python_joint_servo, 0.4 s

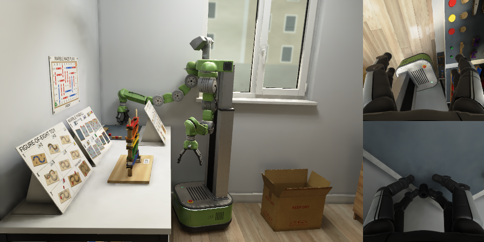R joints 16 41 20 43 42 -127 -4, 650 -369 806, 4 -6 -100, 84 54 0, 36, tips 18 -26 147, 18 26 147, -18 16 149, -18 -17 149. L joints 51 -29 31 110 121 146 -133, 246 397 706, 0 0 -100, 91 -41 0, 126, tips 18 74 147, 18 -74 147, -18 -74 147, -18 74 147. Torso joints 605. Base. Camera 736 1978 1350, -25 -94 -22, -97 25 4
right.servo_j([0.273, 0.714, 0.357, 0.758, 0.736, -2.212, -0.075])
right.gripper.move(0.036)
right.move_thumb(0.018, -0.026, 0.147)
right.move_index(0.018, 0.026, 0.147)
right.move_middle(-0.018, 0.016, 0.149)
right.move_ring(-0.018, -0.017, 0.149)
left.servo_j([0.884, -0.500, 0.539, 1.914, 2.120, 2.548, -2.323])
left.gripper.move(0.126)
left.move_thumb(0.018, 0.074, 0.147)
left.move_index(0.018, -0.074, 0.147)
left.move_middle(-0.018, -0.074, 0.147)
left.move_ring(-0.018, 0.074, 0.147)
torso.move(0.605)
base.move(0.000, 0.000, 0.000)

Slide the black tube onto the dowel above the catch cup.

right.servo_j([0.240, 0.674, 0.617, 0.720, 0.990, -2.580, 0.250])
right.move_middle(-0.018, 0.006, 0.145)
right.move_ring(-0.018, -0.006, 0.145)
left.servo_j([0.884, -0.487, 0.511, 1.923, 2.131, 2.535, -2.313])
torso.move(0.608)
